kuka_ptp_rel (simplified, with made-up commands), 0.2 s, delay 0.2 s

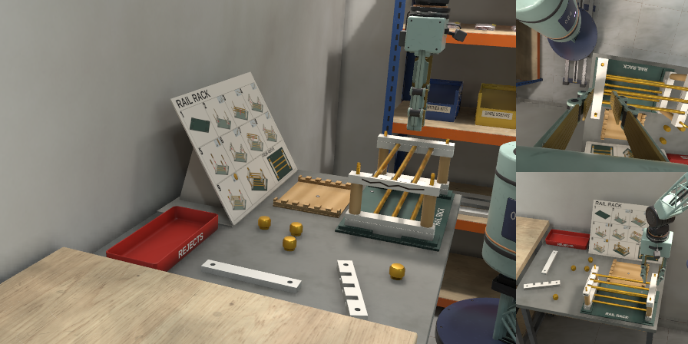R joints 28 7 136 1 36 40, 430 -209 996, 2 1 -100, 93 36 2, 45. Torso joints 14. Base. Camera 1700 452 1316, -69 -65 -32, -69 72 3

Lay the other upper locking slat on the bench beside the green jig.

PTP_REL {A1 0.03, A2 0.08, A3 0.08, A4 -0.02, A5 -0.15, A6 -0.01}
